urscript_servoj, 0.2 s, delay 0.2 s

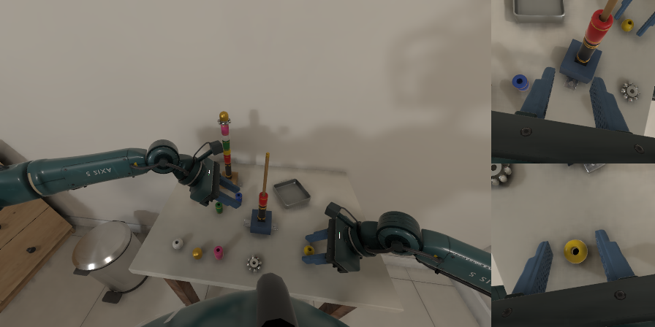R joints 38 62 -64 125 -109 50 -21, 357 -131 24, 16 57 -80, 97 -26 1, 50. L joints 72 55 -84 116 -86 45 -25, 429 77 123, 15 -69 -71, -98 -20 -1, 41. Torso joints 313. Base. Camera 113 10 510, 76 9 -65, 12 -99 0
servoj([0.6591, 1.0901, -1.1202, 2.1857, -1.8974, 0.8776, -0.3692]) # right
rq_move(139) # right
servoj([1.2563, 0.9615, -1.4583, 2.0271, -1.4987, 0.7816, -0.4407]) # left
rq_move(160) # left
set_torso([0.313])
set_base([0.000, 0.000, 0.0000])

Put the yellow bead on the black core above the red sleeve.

servoj([0.6780, 1.0807, -1.1653, 2.1644, -1.9145, 0.8556, -0.3612]) # right
rq_move(255) # right
servoj([1.1819, 1.0699, -1.4864, 1.8989, -1.3497, 0.7286, -0.7239]) # left
rq_move(153) # left
set_torso([0.312])
set_base([0.000, 0.000, -0.0003])
